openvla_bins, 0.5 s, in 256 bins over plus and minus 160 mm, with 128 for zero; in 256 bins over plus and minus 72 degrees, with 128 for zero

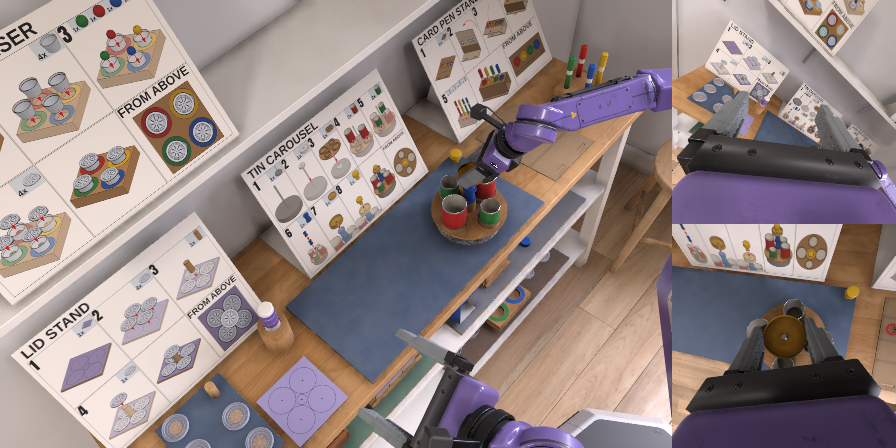R 287 -115 1295, -40 34 85, 43 -75 50, 57. L 66 185 730, -67 -30 68, 44 -90 5, 94. Camera 1173, -15 -60 -79

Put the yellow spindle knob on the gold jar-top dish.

127 121 120 128 128 128 195 128 128 128 128 128 128 255
